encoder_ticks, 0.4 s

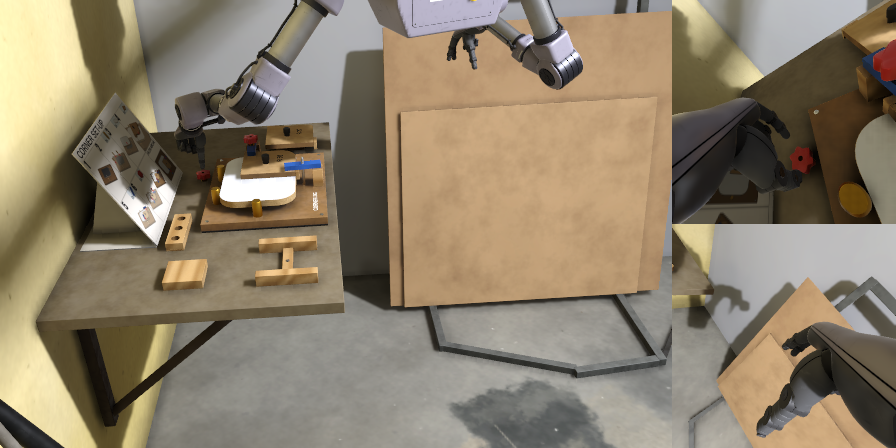R joints -16 25 135 18 -79 13, 384 -324 207, 0 -1 -100, 100 8 0, 96, tips 15 -12 123, 26 105 124, 5 106 126, -11 40 66, -27 38 59. L joints -10 41 86 47 -40 -8, 416 528 41, -1 0 -100, -100 4 1, 31, tips 16 -14 124, 23 -78 125, 5 -43 74, -11 -40 66, -27 -38 59. Torso joints 658. Base. Camera -1470 836 876, 81 -31 -50, -38 -92 -5
1868,2335,3580,2248,1153,2197,96,15,-12,123,26,105,124,5,106,126,-11,40,66,-27,38,59,1933,2517,3021,2585,1592,1955,31,16,-14,124,23,-78,125,5,-43,74,-11,-40,66,-27,-38,59,658,0,0,2048

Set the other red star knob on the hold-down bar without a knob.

1868,2337,3580,2249,1153,2199,96,16,-12,123,26,105,125,5,105,126,-11,40,66,-27,38,59,1934,2505,3011,2571,1604,1954,31,15,-14,124,23,-78,125,5,-44,73,-12,-40,65,-27,-38,59,658,0,0,2048
